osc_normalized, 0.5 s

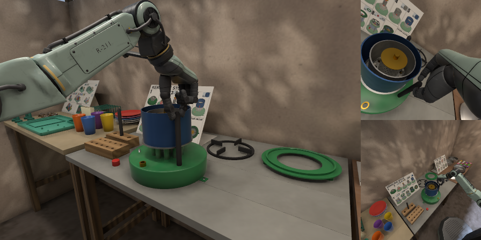R 512 93 230, 0 0 -100, 99 16 0, 10, tips 20 35 149, 21 76 150, 8 52 89, -14 48 79. Base. Camera 169 -381 357, 58 78 -25, 80 -60 -3

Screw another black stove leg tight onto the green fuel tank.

[0.000, -0.003, 0.003, 0.000, 0.000, 0.000, 0.83, 0.000, 0.000, 0.000, 0.000, 0.000, 0.000, 0.000, 0.000, 0.000, 0.000, 0.000, 0.000, 0.000, 0.000, 0.000]
